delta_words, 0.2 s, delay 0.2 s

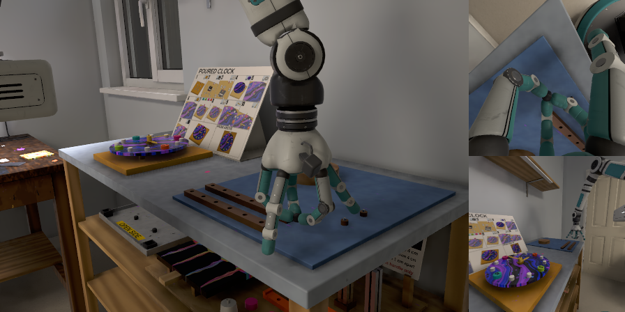R 88 254 573, 0 100 0, -62 0 79, 10, tips 0 -12 132, 89 -29 145, 8 11 132, -8 11 132, -100 -33 140. Base. Camera 295, -1 24 97, 100 4 0

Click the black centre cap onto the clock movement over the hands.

R left 59 up 15 away 101 tipaway 0 close 10t500504498i501500499m498497498r501498499l499500500 B500500500
